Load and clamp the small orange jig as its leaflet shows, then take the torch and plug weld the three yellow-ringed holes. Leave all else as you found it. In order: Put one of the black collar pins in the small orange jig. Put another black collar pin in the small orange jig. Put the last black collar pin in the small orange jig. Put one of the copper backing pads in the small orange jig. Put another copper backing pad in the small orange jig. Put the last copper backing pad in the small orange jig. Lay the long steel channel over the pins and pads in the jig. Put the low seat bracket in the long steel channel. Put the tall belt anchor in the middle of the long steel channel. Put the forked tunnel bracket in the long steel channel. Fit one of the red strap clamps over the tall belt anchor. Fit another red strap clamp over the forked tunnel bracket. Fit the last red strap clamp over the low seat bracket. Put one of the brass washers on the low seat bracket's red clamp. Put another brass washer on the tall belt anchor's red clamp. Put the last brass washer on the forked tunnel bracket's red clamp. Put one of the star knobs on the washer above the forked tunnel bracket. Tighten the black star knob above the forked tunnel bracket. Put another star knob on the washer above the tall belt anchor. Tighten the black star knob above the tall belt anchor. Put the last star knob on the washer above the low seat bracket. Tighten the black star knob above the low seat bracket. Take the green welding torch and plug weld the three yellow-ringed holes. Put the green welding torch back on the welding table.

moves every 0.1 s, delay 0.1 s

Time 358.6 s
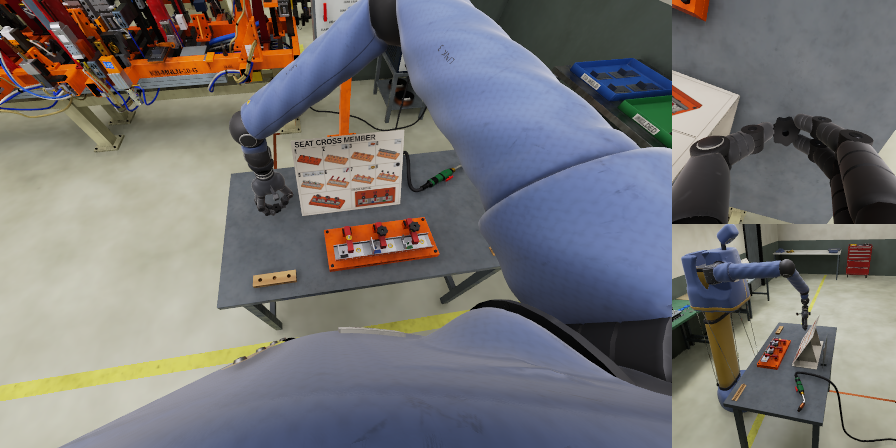C558 R444689387500600501414500449024t500476676i515522678m485523678e529536382 E492558

R519493486499462500500e515492502
R522494487499462500500e522497504
R525495488500461500500e527502505
R524494489500461500500e522496503
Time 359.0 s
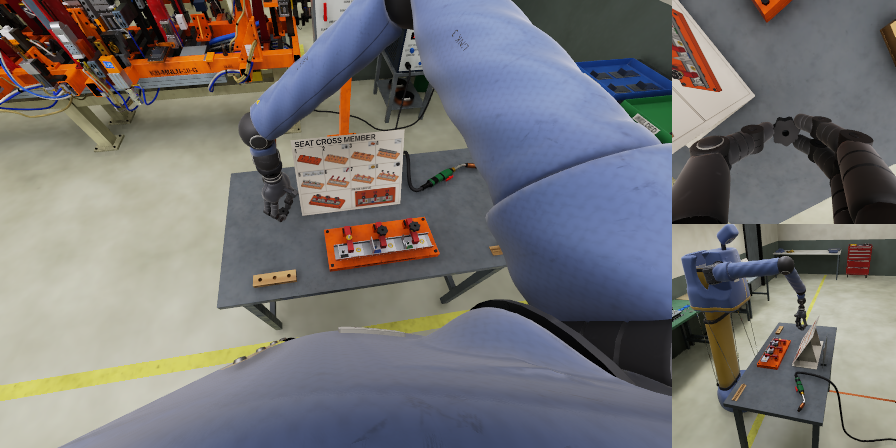C558 R452688382500600500454500411024t500476676i515522678m485523678e534530382 E492558

R523494488500461499500e523499503
R522493488500461499500e521497502
R523494487499462499500e523497502
R523494488499462500500e531510503
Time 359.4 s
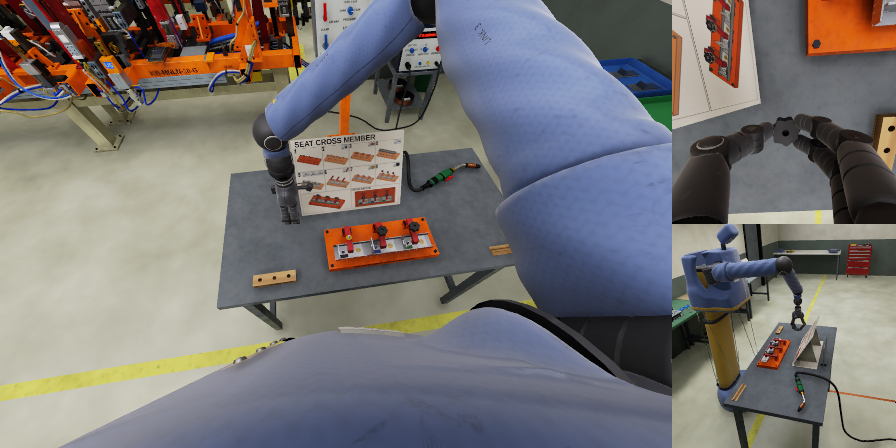C558 R462686377500600501509501400024t500476676i515522678m485523678e543529384 E492558

R523494488500461500500e536515504
R524495488500461500500e534513503
R523493489500461499500e527505501
R523496487500461499500e520497499
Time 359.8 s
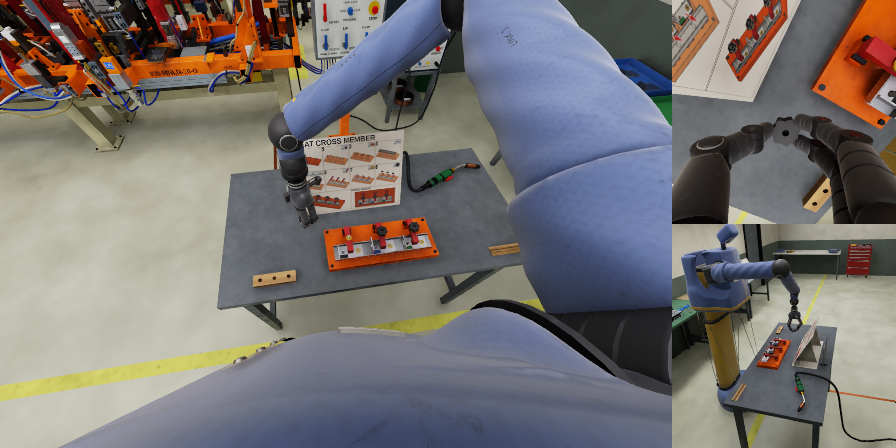C558 R472684373499600500561501421024t500476676i515522678m485523678e556532385 E492558

R522494488500461500500e526500499
R523493488500461499500e527502499
R525494488499461499500e523497498
R523495488499461500500e523499497
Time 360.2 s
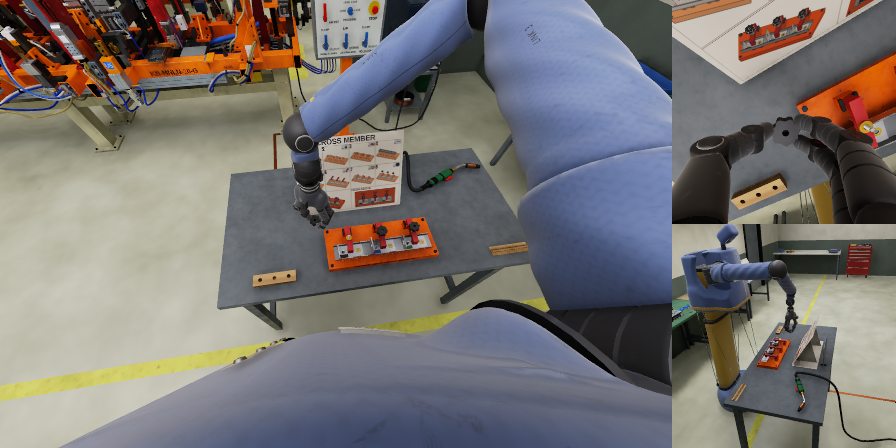C558 R483681368500600501594500467024t500476676i515522678m485523678e567531384 E492558

R523494488500462500500e528504497
R523494488500461500500e527500497
R523493488500461499500e526499497
R523494488500461499500e529506496
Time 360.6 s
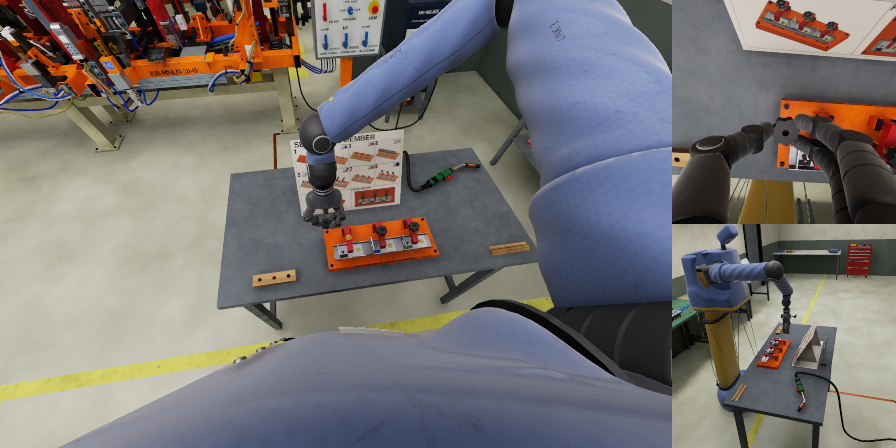C558 R492680364499600500597501523024t500476676i515522678m485523678e577531383 E492558

R523495488499462499500e528504495
R523494489499462500500e524494494
R523493488500461500500e529504493
R523494488500462500500e532509493
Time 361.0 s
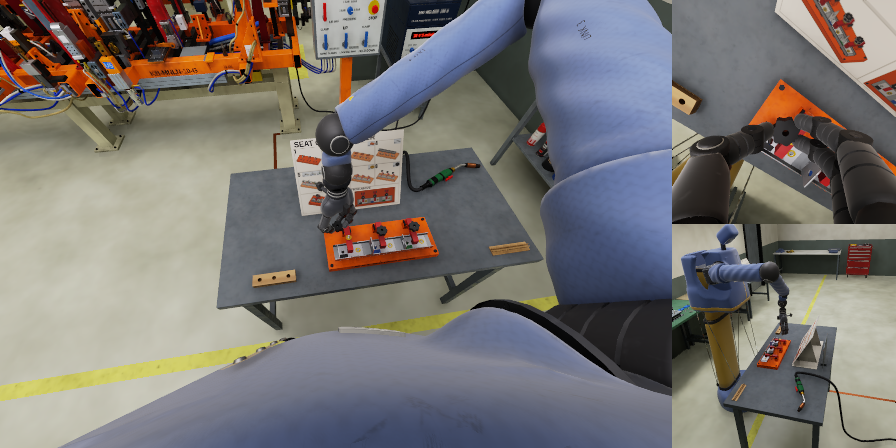C558 R502677359500600500570500571024t500476676i515522678m485523678e587530381 E492558

R522498488500465499500e526507494
R517501491500471499500e516500496
R509508493500482499500
R503511498500493500500
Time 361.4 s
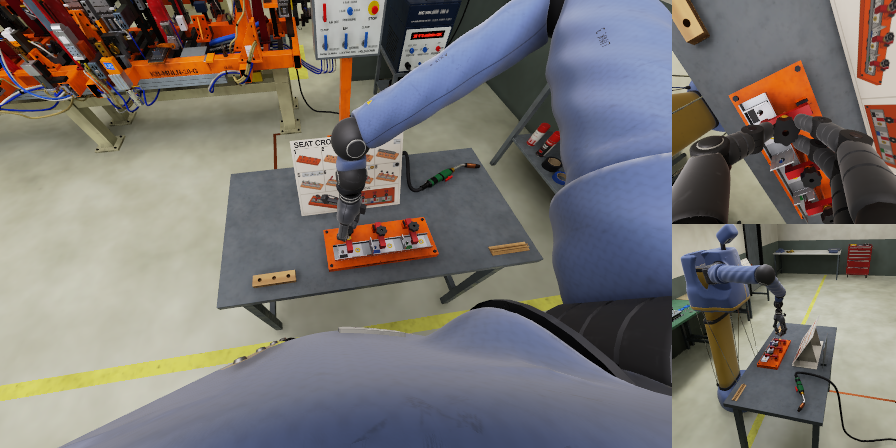C558 R511678355500600500530500595024t500476676i515522678m485523678e596532379 E492558

R500509499t500520493m500483494
hold
R499499499500500500500
hold
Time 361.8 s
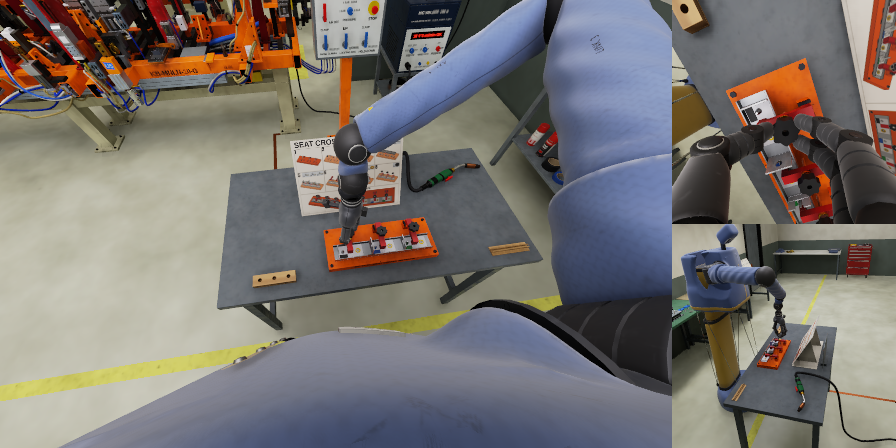C558 R511681355500600500528500596024t500476676i515522678m485523678e597535379 E492558

hold
R499501499
R499504499
R499505499
R499504499500499500500
